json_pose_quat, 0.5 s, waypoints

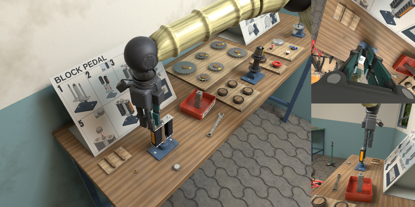R 756 -157 150, 0 -1 -100, -17 -98 1, 16. Camera 525 294 667, 31 -68 -66, -93 -37 -6
{"arm": {"position": [0.756, -0.157, 0.150], "rotation": [0.003, 0.996, -0.087, -0.002], "gripper": 0.016}}

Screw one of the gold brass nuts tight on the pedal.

{"arm": {"position": [0.750, -0.140, 0.150], "rotation": [0.002, 0.896, 0.444, -0.003]}}
